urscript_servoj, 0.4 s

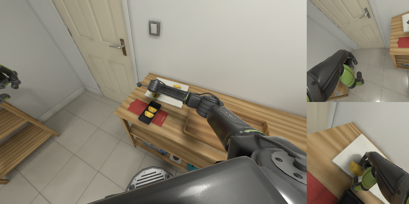R joints 59 22 -70 71 24 -77 80, 623 -166 12, 2 1 -100, 87 -50 1, 29, tips 16 16 107, 16 77 107, 6 44 74, -10 40 66, -21 39 59. L joints -2 111 29 120 98 -72 41, 402 332 376, 1 1 -100, -100 0 -1, 15, tips 17 -26 107, 18 -68 108, 6 -43 74, -10 -40 66, -22 -39 60. Torso joints 448. Base. Head -14 50. Camera 98 -17 593, 62 -16 -77, -24 -97 0
servoj([1.0215, 0.3882, -1.2277, 1.2371, 0.4162, -1.3427, 1.4044]) # right
rq_move(178) # right
set_thumb([0.016, 0.016, 0.107]) # right
set_index([0.016, 0.077, 0.107]) # right
set_middle([0.006, 0.044, 0.074]) # right
set_ring([-0.010, 0.040, 0.066]) # right
set_little([-0.021, 0.039, 0.059]) # right
servoj([-0.0321, 1.9363, 0.5022, 2.1013, 1.7096, -1.2492, 0.7097]) # left
rq_move(216) # left
set_thumb([0.017, -0.026, 0.107]) # left
set_index([0.018, -0.068, 0.108]) # left
set_middle([0.006, -0.043, 0.074]) # left
set_ring([-0.010, -0.040, 0.066]) # left
set_little([-0.022, -0.039, 0.060]) # left
set_torso([0.448])
set_base([0.000, 0.000, 0.0000])
set_head([-0.2433, 0.8718])

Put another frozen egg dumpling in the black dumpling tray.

servoj([1.0089, 0.3797, -1.2307, 1.2145, 0.4048, -1.3211, 1.4083]) # right
set_thumb([0.016, 0.017, 0.107]) # right
set_index([0.016, 0.078, 0.107]) # right
servoj([-0.0349, 1.9384, 0.5026, 2.0999, 1.7101, -1.2472, 0.7096]) # left
set_thumb([0.017, -0.025, 0.107]) # left
set_middle([0.006, -0.043, 0.075]) # left
set_little([-0.021, -0.039, 0.060]) # left
set_head([-0.2410, 0.8716])
